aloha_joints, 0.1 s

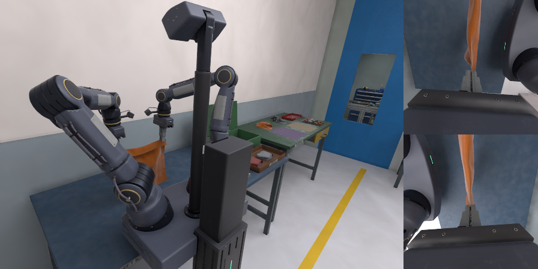R joints -62 10 -37 111 -9 68 -61, 342 -105 1122, 0 7 -100, 100 0 0, 2. L joints 41 15 74 112 -29 76 -46, 343 135 1122, 0 -7 -100, -100 1 0, 2. Torso joints 570. Base. Camera -515 498 1523, 65 -68 -33, -71 -70 6
[0.707, 0.260, 1.296, 1.957, -0.498, 1.319, -0.801, 0.02, -1.080, 0.170, -0.649, 1.939, -0.162, 1.189, -1.068, 0.02, 0.570, 0.000, 0.000, 0.000]

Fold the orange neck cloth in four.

[0.691, 0.280, 1.277, 1.973, -0.519, 1.299, -0.784, 0.00, -1.067, 0.183, -0.650, 1.956, -0.157, 1.160, -1.081, 0.00, 0.570, 0.000, 0.000, 0.000]
